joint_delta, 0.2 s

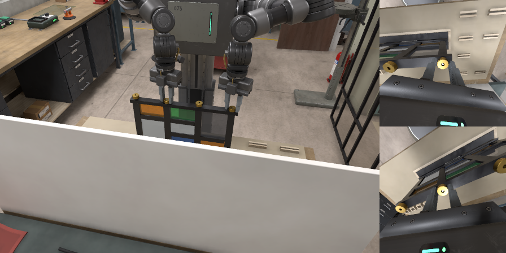R joints 127 -1 -131 110 -40 22 -147, 460 -51 1147, 0 0 -100, 27 96 0, 26. L joints 114 28 -113 116 -70 14 156, 475 199 1147, 0 0 -100, 35 94 0, 31. Torso joints 885. Base. Camera 1343 161 1722, -78 -11 -62, -15 99 1

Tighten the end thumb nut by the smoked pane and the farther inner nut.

R502499496501505500451474 L498500504502495498553469
